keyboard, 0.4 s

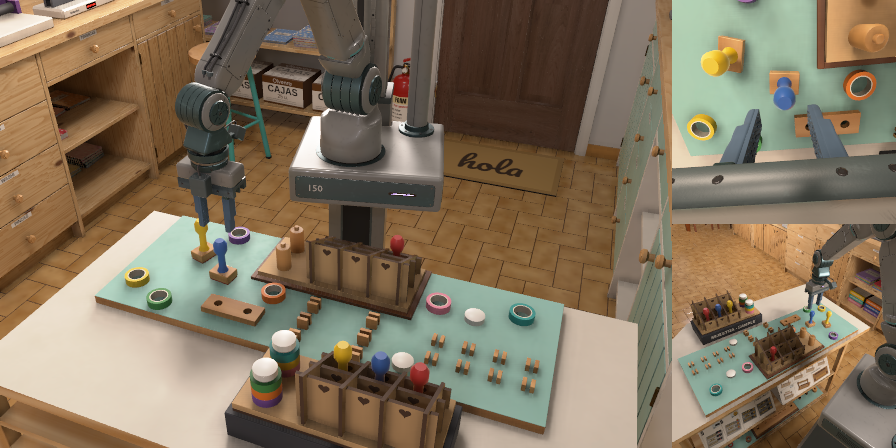R -218 644 985, 0 100 0, 93 0 -37, 44. Base. Camera 1592, 0 55 83, 100 0 0

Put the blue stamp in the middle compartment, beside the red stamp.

> a1 f7
